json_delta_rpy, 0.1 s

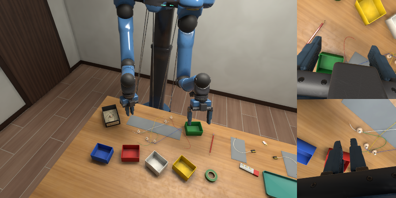R 566 69 165, 11 5 -99, -80 59 -5, 17. L 505 457 222, 39 23 -89, 48 -88 -1, 94. Camera 1126 418 909, -67 -28 -69, -41 91 3

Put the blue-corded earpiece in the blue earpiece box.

{"right": {"position": {"x": 1.7, "y": 10.8, "z": 1.3}, "rotation": {"roll": -1.3, "pitch": -0.3, "yaw": 11.3}}}
